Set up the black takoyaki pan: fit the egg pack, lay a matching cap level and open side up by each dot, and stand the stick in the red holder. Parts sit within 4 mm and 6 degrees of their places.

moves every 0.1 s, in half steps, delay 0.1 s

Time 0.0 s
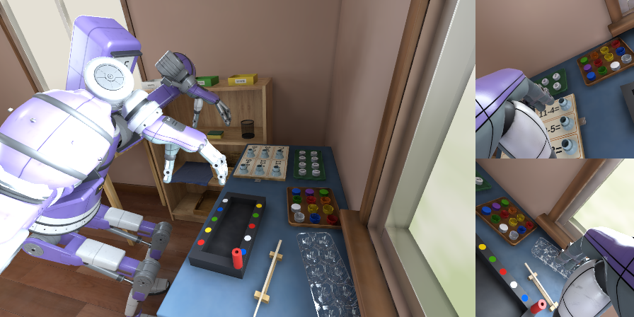C527 R473558348500600500600500501096t515488623i521606624m504606625r487607622e408550299 L473557431500600500400500499096t515512623i521394624m504394625r487393622e439528504

hold
R500494500 L500494500e504502498
R497482501e508496502 L498482499e513508494
R497466501e512488507 L497468501e515504490
R500456500e516480509 L497456501e514496487
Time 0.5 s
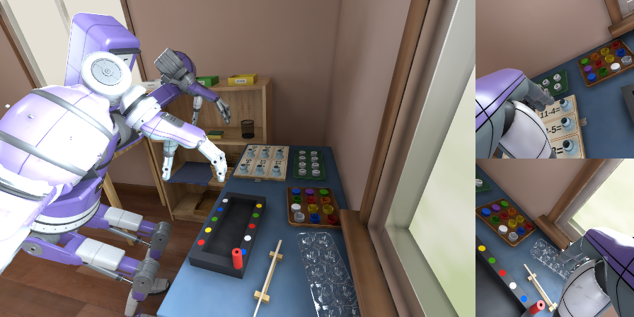C527 R473555348500600500600500501096t515488623i521606624m504606625r487607622e409550299 L473554431500600500400500499096t515512623i521394624m504394625r487393622e440528503

R500444500e516470512 L500444500501500498500e512488484
R500450500e513470510 L500448500e508482486
R500456500e506468506 L500458500e503478490
R500462500e502468504 L500462500e502478492
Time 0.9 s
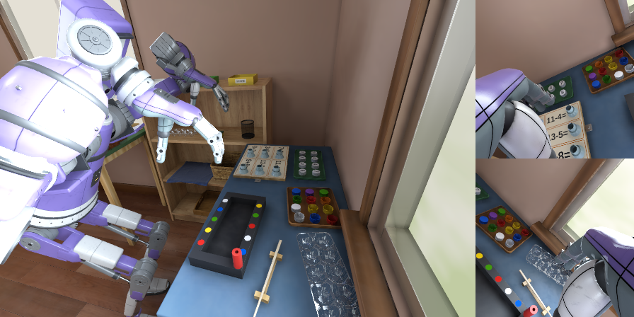C527 R473544348500600500600500501096t515488623i521606624m504606625r487607622e412544301 L473543431501600500400501499096t515512623i521394624m504394625r487393622e443526500

R500460500e502468504 L500460500e503478490
R500458500e501466505 L500460500e503478490
R502452501e505462507 L503454499e504476489
R502456501e505464507 L503456499e505478487
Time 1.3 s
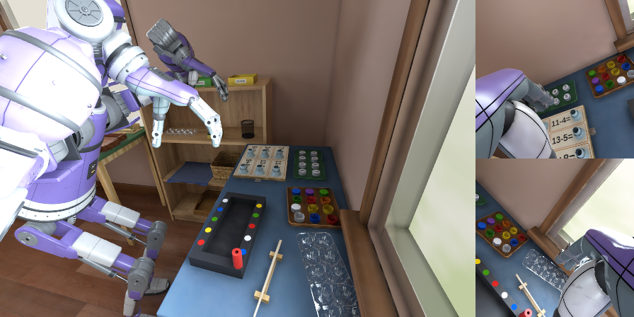C527 R472535348500600500600500501096t515488623i521606624m504606625r487607622e413537302 L473535431501600500400501499096t515512623i521394624m504394625r487393622e443521499

R503460499e501466505 L502458501e504478489
R503472499e497470501 L502472501499500502500e501480494
R500484500e501484503 L502486501
R500496500
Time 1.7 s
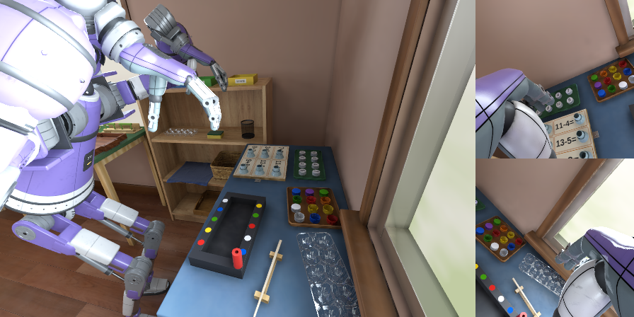C527 R473528348500600500600500501096t515488623i521606624m504606625r487607622e414530303 L473527431500600500400500499096t515512623i521394624m504394625r487393622e444517497

hold
hold
hold
hold
R501500503
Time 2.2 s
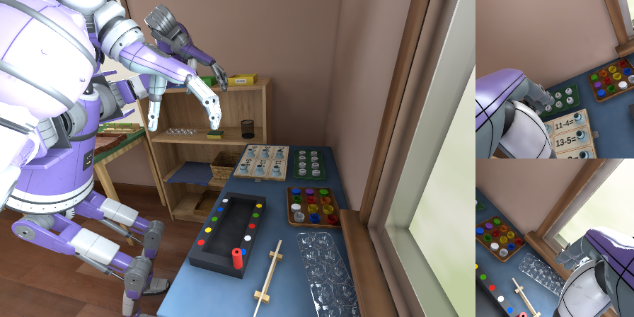C527 R473528348500600500600500501096t515488623i521606624m504606625r487607622e414529303 L473527432500600500400500499096t515512623i521394624m504394625r487393622e444516497

R503502506504500500500
R504504514509502501500
R508508523516502500500
R509510533522502501500e500506500
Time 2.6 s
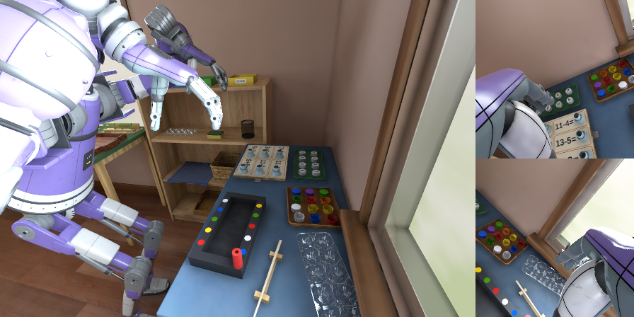C527 R474529350500600505600500500096t515488623i521606624m504606625r487607622e414530303 L473527432500600500400500499096t515512623i521394624m504394625r487393622e444516497

R510510543530504504500e498504499
R510510550538508506500e498508499
R511512557545510510500e500514500
R511510564550510513500e500514500
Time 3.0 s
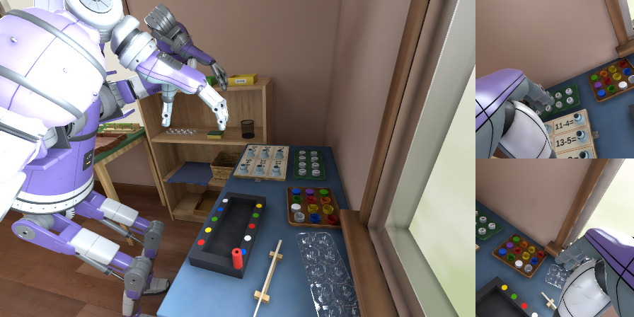C527 R476531360497596527600504497096t515488623i521606624m504606625r487607622e414531304 L473527432500600500400500499096t515512623i521394624m504394625r487393622e444516497

R511506573558512515500e498516499
R509500577566516522500e497518498
R508494574571520529500e497522498
R511486573577522538500e497520498
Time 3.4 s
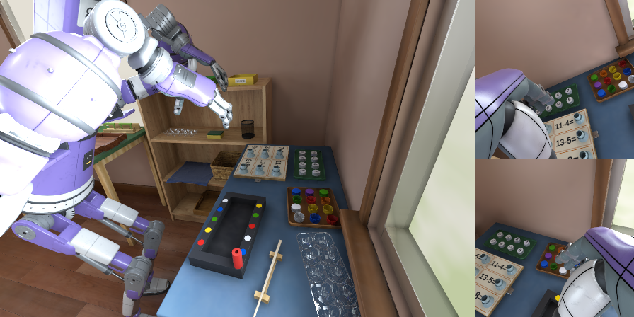C527 R478531377491575566598520491096t515488623i521606624m504606625r487607622e414535304 L473527432500600500400500499096t515512623i521394624m504394625r487393622e444516497

R514482568581524544500e499522502
R517472563587528553500e496524500
R522468550591530562500e492524498
R531466534595532571500e492524498
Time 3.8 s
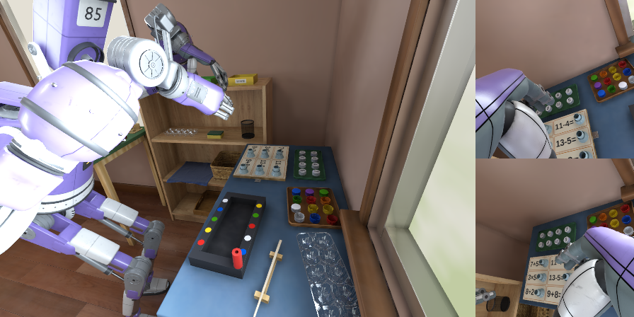C527 R481524391490521597584554497096t515488623i521606624m504606625r487607622e414539304 L473527432500600500400500499096t515512623i521394624m504394625r487393622e443516497

R544466516600532579500e495530501
R554470503606530589500e495528501
R559476502611522596500e504530509
R559486511606512596500e518528517
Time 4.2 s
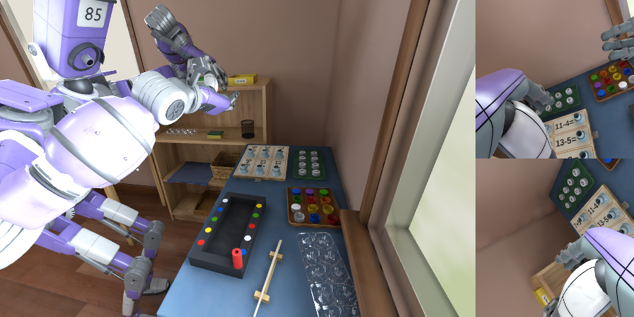C527 R491515394520452586544582536096t515488623i521606624m504606625r487607622e413544304 L473527432500600500400500499096t515512623i521394624m504394625r487393622e443516497

R561502519600506595500e527528525 L500500500
R565522519591506594500e531522527
R570550515586508598500e530522529
R573584514581512604500
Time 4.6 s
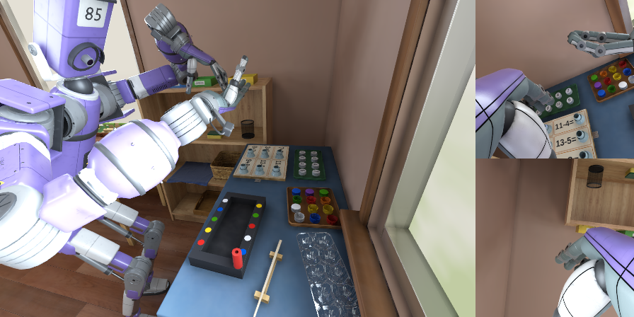C527 R506516395566436539499551586096t515488623i521606624m504606625r487607622e418550309 L473527431500600500400500499096t515512623i521394624m504394625r487393622e444516497

R568618518575514610500
R554646527567518615500e528524535
R536664530559522617500
R520646518550530610500
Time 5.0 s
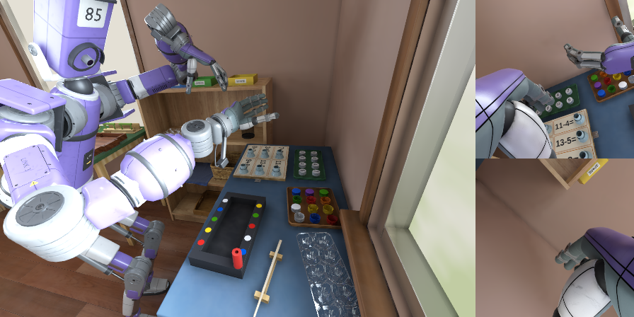C527 R521544398599492507492493599096t515488623i521606624m504606625r487607622e424555315 L473527431500600500400500499096t515512623i521394624m504394625r487393622e444516497

R514596496544540592500
R509548480534548573500e525488524
R503522471528548560500e525480521
R492518470526550559500e526478522
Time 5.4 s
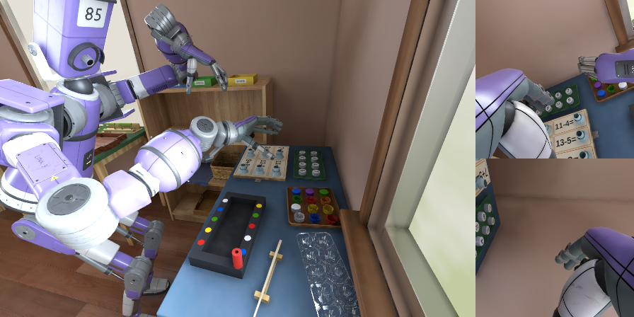C527 R523565397584552487533469589096t515488623i521606624m504606625r487607622e430556321 L473527431500600500400500499096t515512623i521394624m504394625r487393622e444516497

R481518473522548554500e523482520
R472514477519548550500e523482520
R464510479517546547500e520482518
R457510482513542542500e519482520
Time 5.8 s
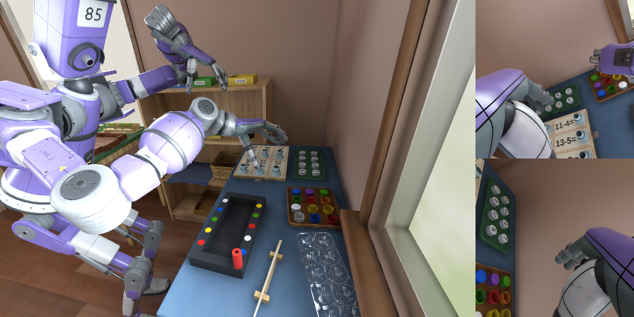C527 R517569391551582475571476567096t515488623i521606624m504606625r487607622e434552325 L473527431500600500400500499096t515512623i521394624m504394625r487393622e444516497

R454508483511542541500e517482519
R457508487515544539500e517484519
R470512492520544530500e512486511
R485514498525540521500e505488503
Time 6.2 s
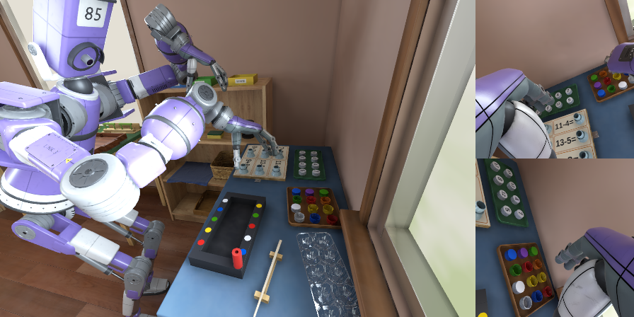C527 R507572388518595474592493539096t515488623i521606624m504606625r487607622e438549329 L473527431500600500400500499096t515512623i521394624m504394625r487393622e444516497

R496516500527534513500e501492498
R500514500525530510500e499494497
R502512501521526508500e499496497
R503510502518522506500e499496497
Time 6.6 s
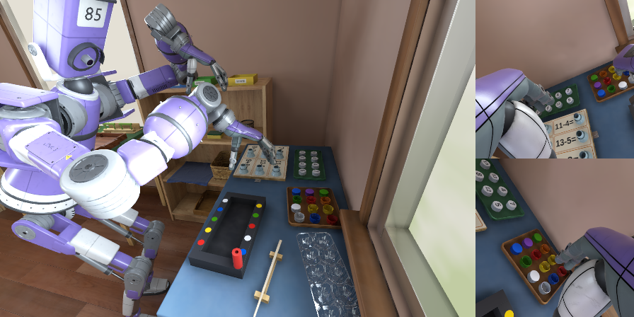C527 R505575389504599489599498515096t515488623i521606624m504606625r487607622e438547329 L473527431500600500400500499096t515512623i521394624m504394625r487393622e444516497

R503510502514518504500e499498497
R502506501511514504500e499498497
R502504501508510502500
R500502500504506500500
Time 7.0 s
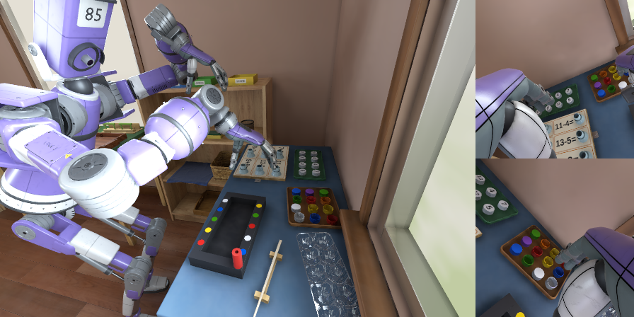C527 R505577389500600499600500503096t515488623i521606624m504606625r487607622e438546329 L473527431500600500400500499096t515512623i521394624m504394625r487393622e444516497

hold
hold
hold
B503498496
B510492485
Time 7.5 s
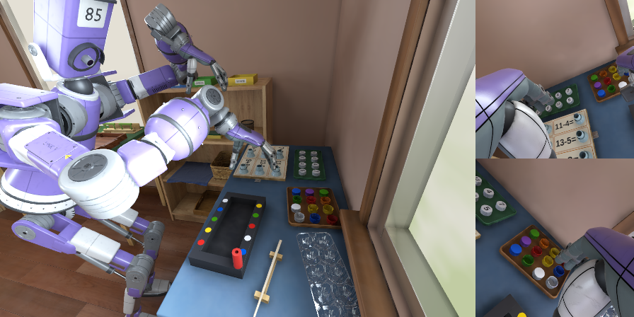C527 R505577389500600500600500501096t515488623i521606624m504606625r487607622e438547329 L473527431500600500400500499096t515512623i521394624m504394625r487393622e444516497

B521483470
B531474455
B538468445
B540467442
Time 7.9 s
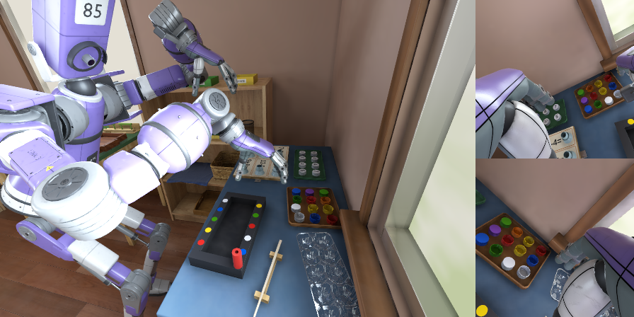C527 R511577367501600500600499491096t515488623i521606624m504606625r487607622e439547316 L483527412500600500400500509096t515512623i521394624m504394625r487393622e457516483

B539467443
B534471449
R500500500 B526478462
B516487476
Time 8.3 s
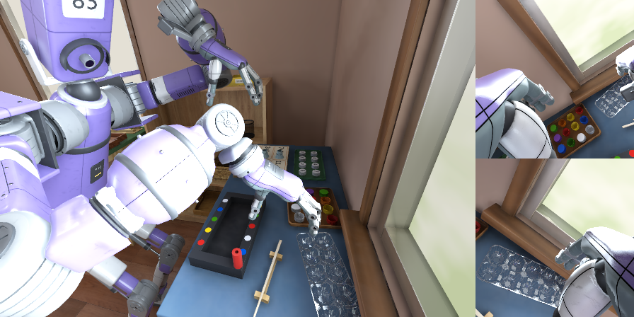C527 R517577329500600500597500476096t515488623i521606624m504606625r487607622e437547290 L496527378500600500403500524096t515512623i521394624m504394625r487393622e481516452

hold
hold
hold
hold
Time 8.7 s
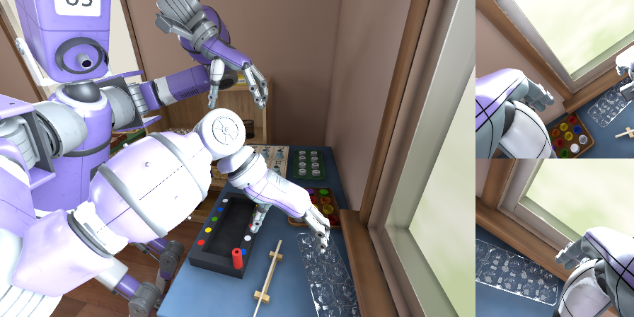C527 R516577324500600500596500473096t515488623i521606624m504606625r487607622e435547284 L497527373500600500404500526096t515512623i521394624m504394625r487393622e487516444

hold
hold
hold
hold
hold
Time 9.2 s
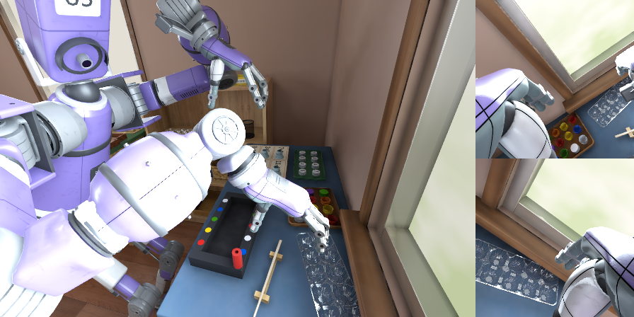C527 R517577324500600500596500473096t515488623i521606624m504606625r487607622e435547284 L497527373500600500404500526096t515512623i521394624m504394625r487393622e487516444

hold
Ri499500500m500487500r500495501
Ri497500500m500461491r500472499
Ri495500500m501444468r501440477
Ri495500500m502454454r502442452
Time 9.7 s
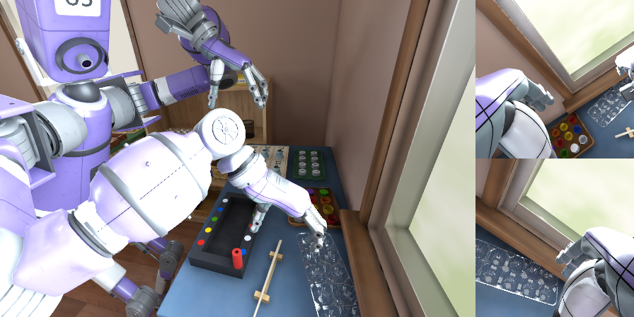C527 R517577324500600500596500473089t515488623i519606624m504578621r487588622e435547284 L497527373500600500404500526096t515512623i521394624m504394625r487393622e487516444

Rm502477460r505467448
Rm501494479
Rr500499491
Rr500500497
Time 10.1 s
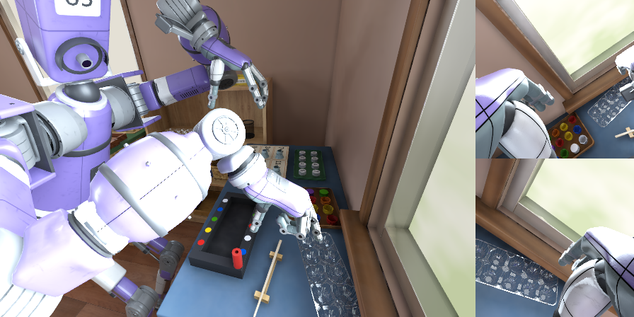C527 R517577324500600500596500473072t515488623i515605624m506544575r490540568e435547284 L497527373500600500404500526096t515512623i521394624m504394625r487393622e487516444

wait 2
R509506501498492499500t500505502i500489502
R519514499494484499500t500510502i500484502
R530522501490474497500t500511501i500484501
R536528502488468497500t500512500i500489500
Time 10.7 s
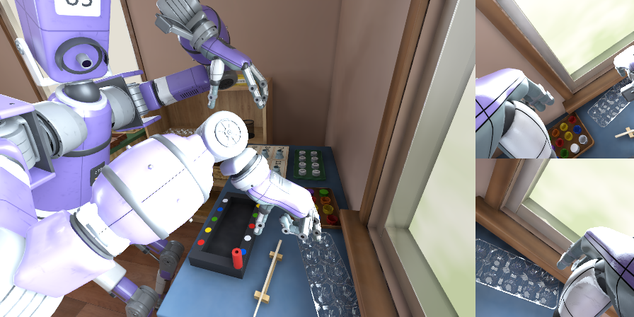C527 R518578324501600498598499479062t515492624i515595626m506543575r490540566e436547284 L497527373500600500404500526096t515512623i521394624m504394625r487393622e487516444

R538530501488466497500t500510500i500489500
R539530500489464496500t500511500i500488500
R539530500489464496500t500511500i500489500
R539528500489464496500t500510500i500495500
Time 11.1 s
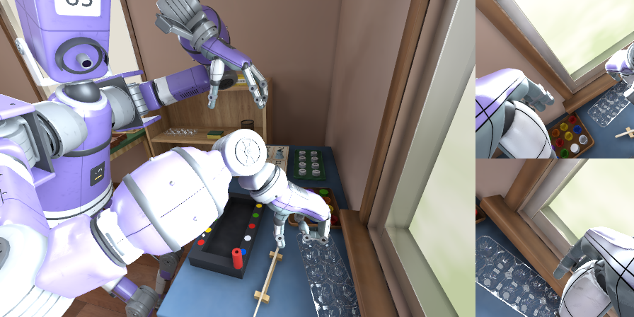C527 R526584324504599490600496503040t515506625i515580626m506543575r490540566e438549287 L497527373500600500404500526096t515512623i521394624m504394625r487393622e487516444

R537528500489464496500t500510500i500495500
R534532501489464496500t500509500
R531534499486466496500t500501499i500494499m500500499r500500499
R528536500486466496500t500500499i500498500m500501500
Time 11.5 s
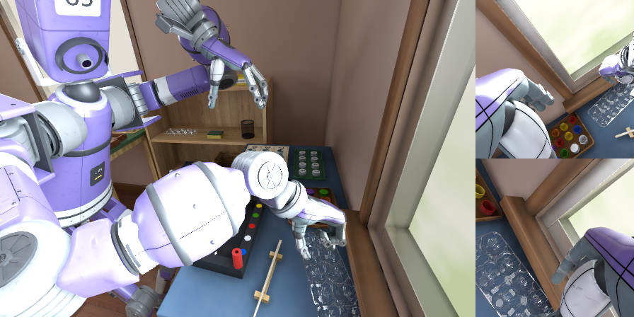C527 R534590323510598483596495529024t515519625i515573626m506543574r490540566e440550290 L497527373500600500404500526096t515512623i521394624m504394625r487393622e487516444

R523540500487464495500t500501500i500499500m500501500
R520540502489464496500t500507499i500496499m500500499e509506512
R513542501488466497500t500501500i500501500m500499500
R512542500488468497500t500501500i500499500
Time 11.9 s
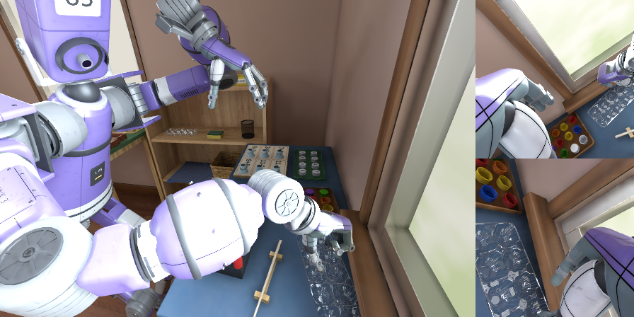C527 R540598323517596478585497552021t515521624i515570625m506544574r490540566e443552293 L497527373500600500404500526096t515512623i521394624m504394625r487393622e487516444

R506536501492474498500i500502501m500500501
R503524499495482497500
hold
hold
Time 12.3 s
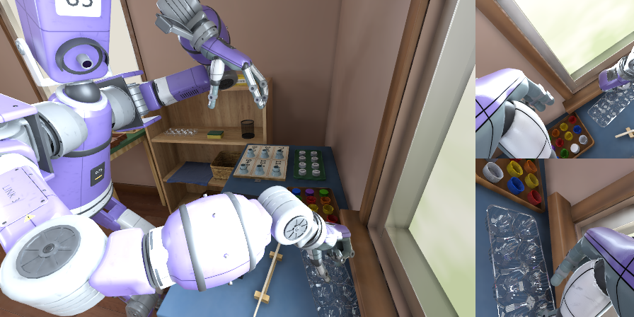C527 R541605323523594475574499568020t515522624i516571626m506543574r490540566e444554295 L497527373500600500404500526096t515512623i521394624m504394625r487393622e487516444

R500500500
hold
R500504500
R497516501
R496530502499500502500
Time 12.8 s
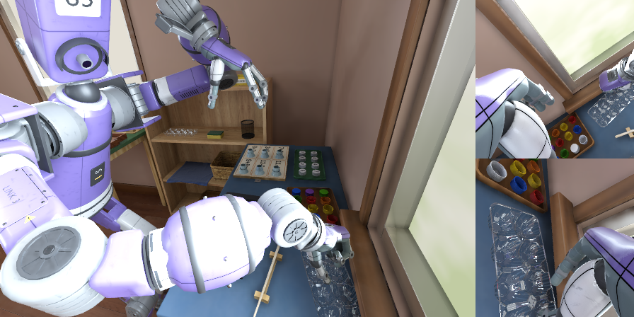C527 R541606323524594475573499568020t515522624i516571626m506543574r490540566e444555295 L497527373500600500404500526096t515512623i521394624m504394625r487393622e487516444

R496536502
R497534501
R498532499
R500524500
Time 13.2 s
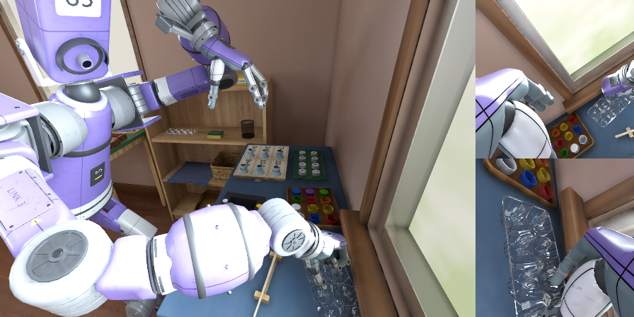C527 R541613323523594475573500568020t515522624i516571626m506543574r490540566e443558297 L497527373500600500404500526096t515512623i521394624m504394625r487393622e487516444

R500514500
hold
hold
hold
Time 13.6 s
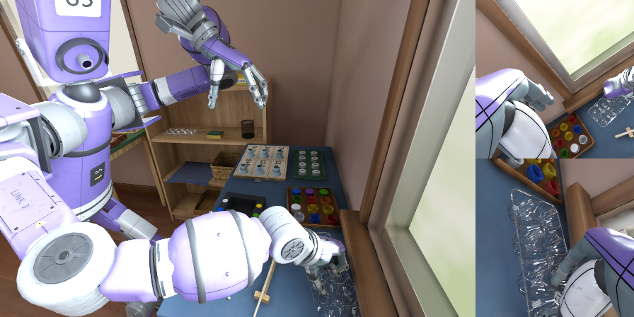C527 R541616323523594475573500568020t515522624i516571626m506543574r490540566e443559297 L497527373500600500404500526096t515512623i521394624m504394625r487393622e487516444

Rt500504500i500494499
hold
Rt500504501i500494500
Rt500504500i500496500
Rt500504500i500496500
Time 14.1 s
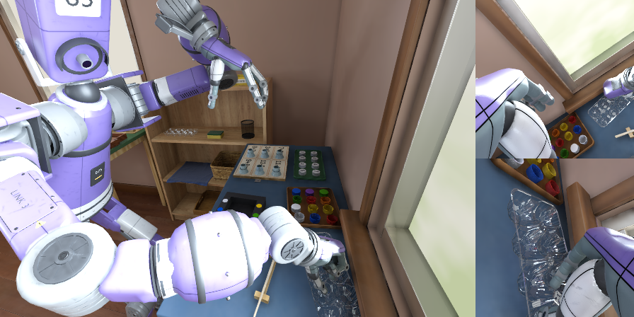C527 R541616323523594475573500568013t515526625i516565625m506543574r490540566e443559297 L497527373500600500404500526096t515512623i521394624m504394625r487393622e487516444

Rt500505500i500495500
Rt499500500i500499500
Rt500504499i500496499m500500499
Rt501509497i501492497m500500497r500500497
Rt501512497i501489497
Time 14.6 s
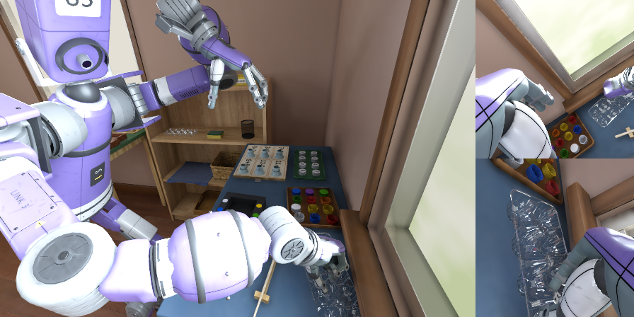C527 R541616323523594475573500568010t515528625i516563626m506543574r490540566e443559297 L497527373500600500404500526096t515512623i521394624m504394625r487393622e487516444

Rm500500497r500500497
Rt501511497i502489497m500500497r500500497
Rm500500497
R500498500t501512497m500500497r500500497
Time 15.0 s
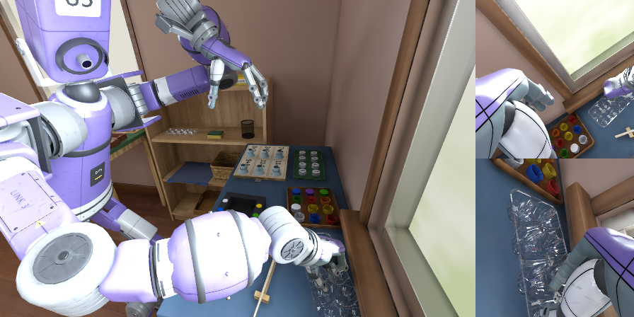C527 R541616323523594475573500568008t515529624i515561625m506544570r490540562e443559297 L497527373500600500404500526096t515512623i521394624m504394625r487393622e487516444

R495496501m500500497r500501497
R491494504
R481494505t501511497m500500497r500501498
R470494508
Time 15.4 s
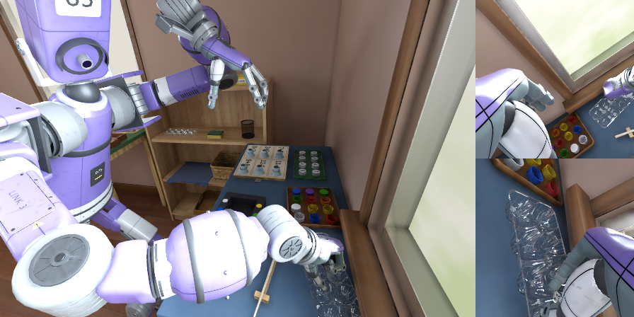C527 R540615324523594475573500568007t515530624i516561625m506544567r490541558e443559296 L497527373500600500404500526096t515512623i521394624m504394625r487393622e487516444

R463476509m500500497r500501498
R464444510e479474465
R472412509e487458467
R481396510m500501499r500501500e494450474
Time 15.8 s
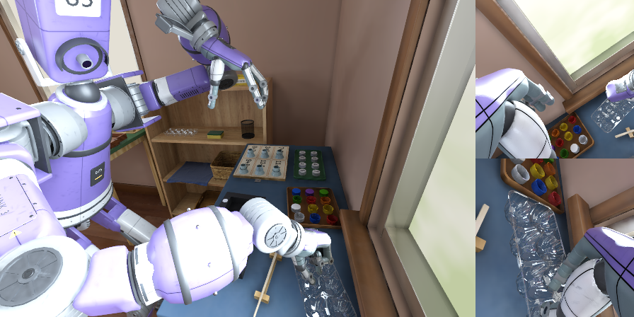C527 R533610325523594475573500568007t515531624i516561625m507544564r490542556e438557290 L497527373500600500404500526096t515512623i521394624m504394625r487393622e487516444

R475408520502504501500
R453438542502510501500
R431470559500514500500
R418488570500514500500
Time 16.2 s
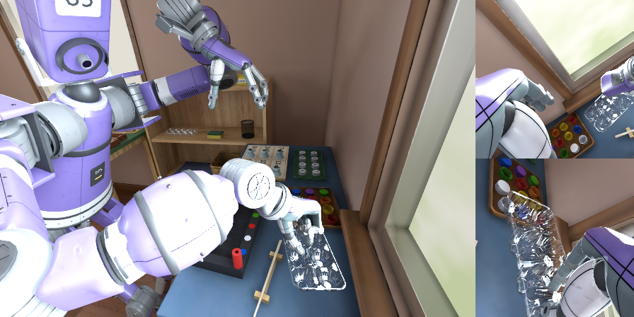C527 R526592330523594475575500566007t515531624i516561625m507545563r490543556e436550286 L498527373500600500404500526096t515512623i521394624m504394625r487393622e487516444

R414500573499516502500
R415502576501516503500
R415500576502516501500i501489496
R413500575500516500500e519512523
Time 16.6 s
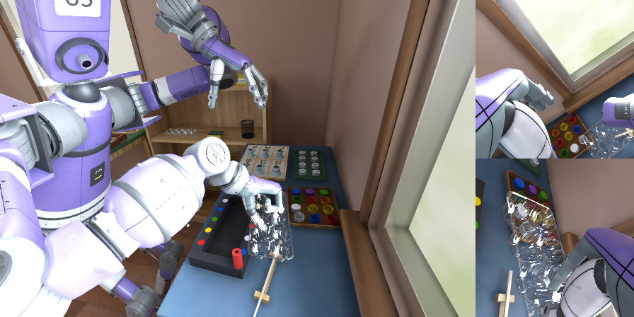C527 R509590345520594472582500557007t515531624i516560625m507545563r490543556e435552285 L497527373500600500404500526096t515512623i521394624m504394625r487393622e487516444

R414504573499516502500
R423504569499514502500
R436522558502512501500
R454544540500508500500
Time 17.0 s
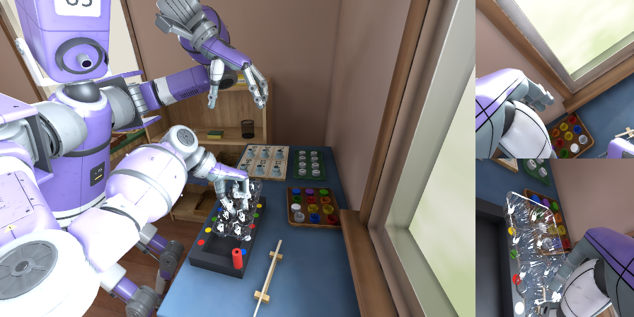C527 R492591360517594470588500548006t515531624i516560625m507545563r490543556e440556292 L497527373500600500404500526096t515512623i521394624m504394625r487393622e487516444

R475556520
R491554508
R499538502e493512500
hold
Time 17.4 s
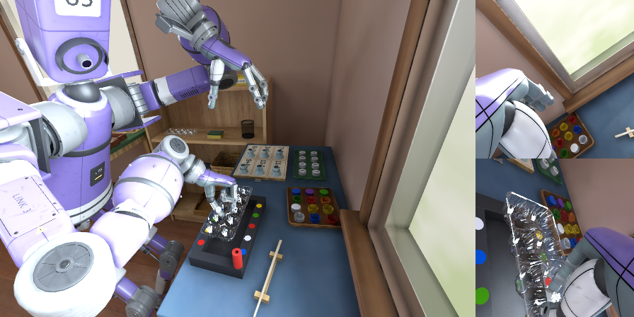C527 R485600366515594469590500544006t515531624i516559625m507545563r490543556e440563296 L497527373500600500404500526096t515512623i521394624m504394625r487393622e487516444

R500504500
hold
R500500500
R502504497503502502500
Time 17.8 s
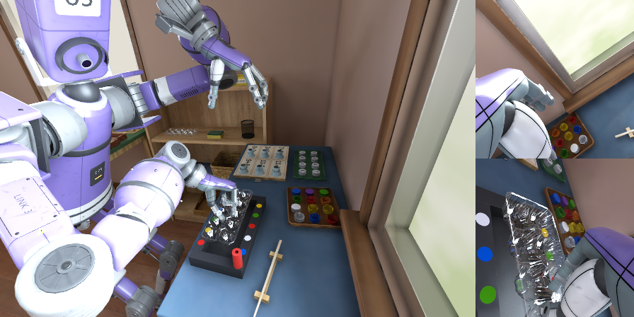C527 R485603366515594469590500544006t515531624i516559625m507545563r490543556e440564296 L497527373500600500404500526096t515512623i521394624m504394625r487393622e487516444

R501512494508504502500
R501520491510506503500
R501524494510506503500
R502526497
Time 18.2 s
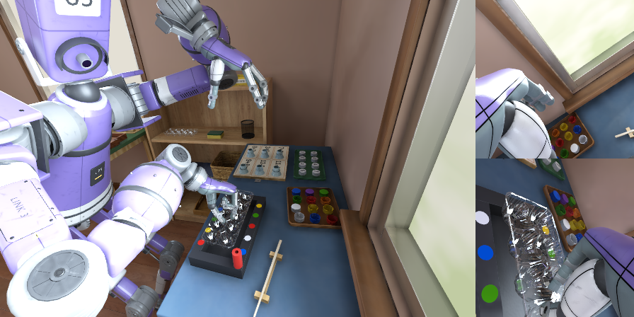C527 R485605365513595473591499542006t515531624i516559625m507545563r490543556e438565295 L497527373500600500404500526096t515512623i521394624m504394625r487393622e487516444

R501530498
R499530497
R498524499
R500516500
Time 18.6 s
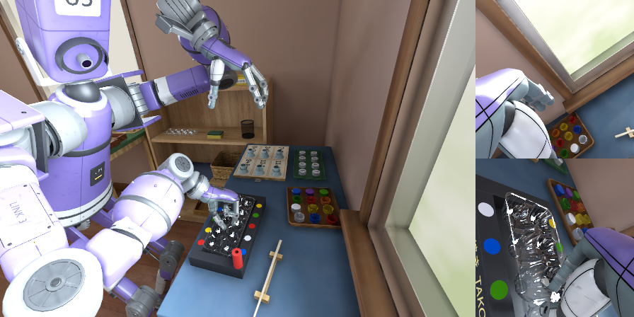C527 R486611365512596475591499541006t515531624i516559625m507545563r490543556e435568294 L497527373500600500404500526096t515512623i521394624m504394625r487393622e487516444

hold
R500502500
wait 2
Rt501505499i501496499
Rt500499500i500499500
Ri500501500
Rt500498500i500502500
Rt500498500i500502500
